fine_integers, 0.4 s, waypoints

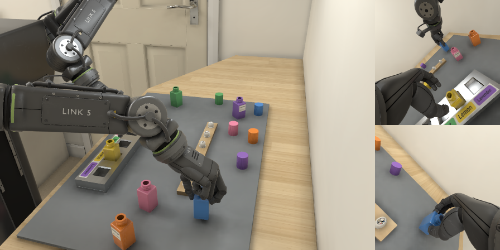R 673 -207 66, 0 0 -100, 100 9 0, 25, tips 12 22 104, 20 59 105, 6 59 105, -8 34 52, -18 33 47. L 420 -80 105, 0 0 -100, -100 4 0, 40, tips 13 -13 104, 20 -66 105, 6 -66 105, -8 -34 51, -18 -33 46. Base. Camera 786 -661 499, -25 83 -51, 96 27 -3
67320,-20686,6628,-21223,-23134,2,2472,1249,2166,10428,2033,5885,10501,579,5911,10496,-798,3371,5188,-1765,3313,4661,41990,-7974,10475,21700,-22672,-17,4029,1262,-1320,10448,1972,-6606,10535,565,-6611,10512,-791,-3396,5065,-1814,-3327,4593,0,0,0

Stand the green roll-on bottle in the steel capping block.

60760,-13188,10304,-21469,-22927,-8,1015,1519,4394,9689,1901,4815,10211,519,4847,10138,-797,3370,4954,-1765,3362,4443,43635,3604,14982,20118,-24083,-9,4037,1272,-1264,10448,1972,-6556,10536,564,-6545,10514,-791,-3381,5342,-1822,-3334,4703,0,-1,1
